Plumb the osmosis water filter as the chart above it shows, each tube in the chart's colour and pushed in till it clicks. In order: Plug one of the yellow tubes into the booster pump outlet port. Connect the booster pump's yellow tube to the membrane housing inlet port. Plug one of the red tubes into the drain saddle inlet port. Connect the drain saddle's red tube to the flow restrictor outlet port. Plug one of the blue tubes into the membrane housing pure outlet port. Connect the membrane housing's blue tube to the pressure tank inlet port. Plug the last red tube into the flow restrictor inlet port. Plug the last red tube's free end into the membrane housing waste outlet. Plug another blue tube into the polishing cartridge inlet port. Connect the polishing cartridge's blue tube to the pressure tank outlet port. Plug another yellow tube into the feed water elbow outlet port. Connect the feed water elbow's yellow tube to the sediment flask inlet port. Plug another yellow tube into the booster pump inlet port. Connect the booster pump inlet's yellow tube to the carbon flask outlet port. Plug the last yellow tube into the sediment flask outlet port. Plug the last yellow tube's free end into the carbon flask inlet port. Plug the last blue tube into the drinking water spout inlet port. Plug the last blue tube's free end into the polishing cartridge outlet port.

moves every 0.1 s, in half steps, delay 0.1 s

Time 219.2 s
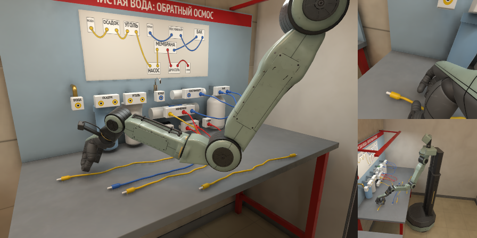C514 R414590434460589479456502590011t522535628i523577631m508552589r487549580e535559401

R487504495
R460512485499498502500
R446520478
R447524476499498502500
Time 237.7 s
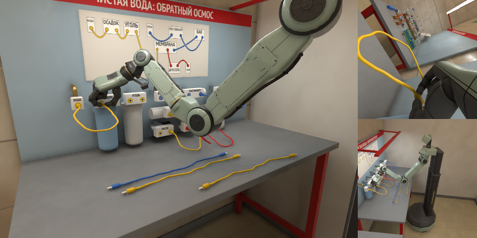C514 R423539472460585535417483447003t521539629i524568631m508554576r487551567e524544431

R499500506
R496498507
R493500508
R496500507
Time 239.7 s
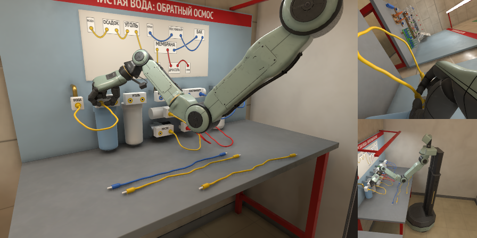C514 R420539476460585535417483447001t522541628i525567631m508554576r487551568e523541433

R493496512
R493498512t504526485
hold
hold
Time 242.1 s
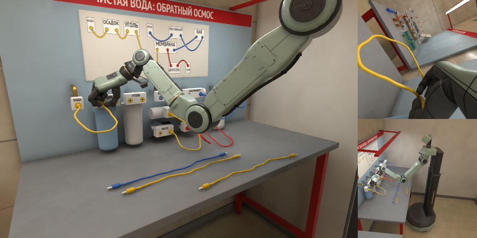C514 R422540473462587531417483447001t522541629i524569630m508552589r487549580e523542433

Ri500495500
Rt500504498i500496498r500500499
Rt501513494i502491494m500500497r500500496
Rt502515494i503489493m500500496
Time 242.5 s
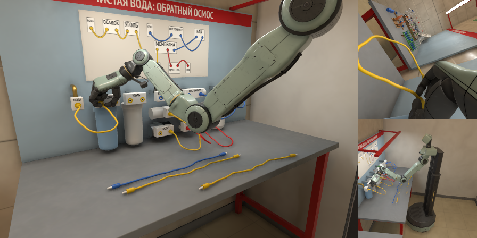C514 R422540473462587531417483447000t522541628i525566630m508552589r487549580e523542433

Ri502489494r500500496
R498498499t502514493i501488493m500500496r500500497
R497498501t501516492i500486492m500500496r500500497
R493498508t503519490i504483490m500500496r500500497
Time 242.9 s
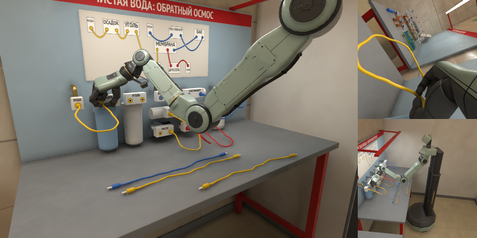C514 R422540473462587531417483447000t522543628i525565630m508552584r487549574e523542433

R492498514t503522488i504481488m500500496r500501497
R489496521t504524486i505479485m500500496r500501497
R486496526t504527484i505477483m500500496r500501497
R485496531m500501497r500501497
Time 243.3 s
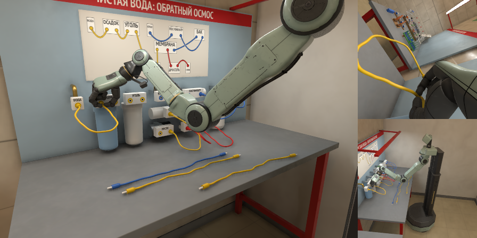C514 R421540473462587530417483447000t523543628i525564630m508552578r487550571e523541433

R484496533t503526485i505478484
R487496527m500502499r500501498
hold
R492498514
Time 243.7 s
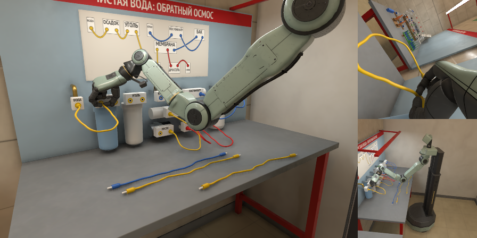C514 R421540475462587530417483447000t523543627i526564629m508554576r487551568e522540434

R498498504
R499500502
hold
hold
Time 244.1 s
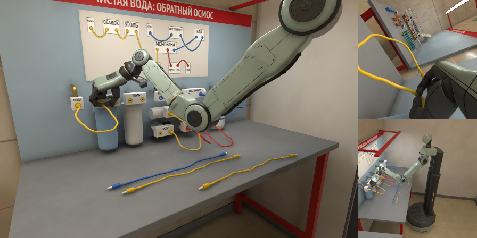C514 R421540474462587531417482447000t523544627i525564629m508554576r487551567e523541434

R499500502t503523487i504480487m500499501r500500501
R501500498t501511494i501492494m500499506r500499505
Rt500497500i499507500m500497510r500499508
R502496496t500492502i499513501m500499508r500499509
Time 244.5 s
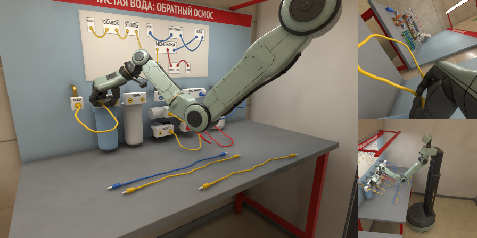C514 R421540474462587531417482447000t522543627i525565629m508553580r487550570e523541433

R514480483t500491502i498513501r500499507
R529466472i499508501m499500503r500499505
R552474485500504500500t500498500i500502501m499500504
R574494506498506499500i500499500
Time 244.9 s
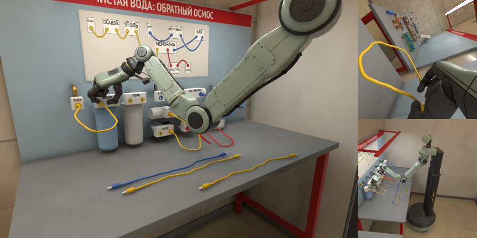C514 R426535470462587531417482447011t522535629i523579630m508552587r487549579e523542432

R595520527496510500500
R607536542496512500500
R615540544496514500500
R619538540496516500500
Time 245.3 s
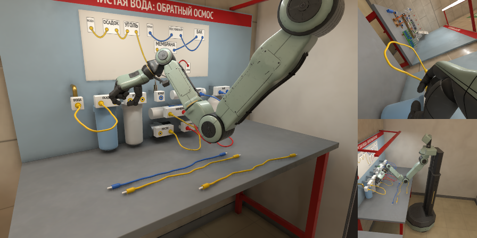C514 R447539477464587532413481454011t522535629i523578630m508552589r487549580e535550432

R621538536497516501500
R623536533498518499500
R623534529498520499500
R623532526498522499500
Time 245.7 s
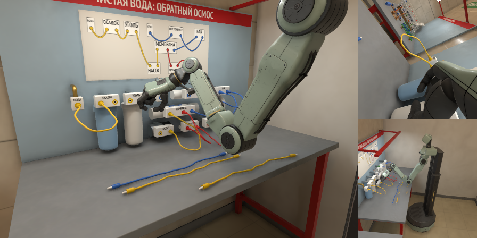C514 R474547484467587535408479467011t522535629i523578630m508552589r487549580e553559428

R625530522498522499500
R626528519500524500500
R627526517500528500500
R627524514501530498500
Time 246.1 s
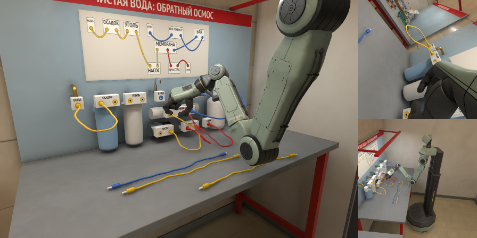C514 R501553489472587540404477483011t522535629i523578630m508552589r487549580e568565418

R626524512501532498500
R627522510502534496500
R628520508502536496500
R627520505502538496500
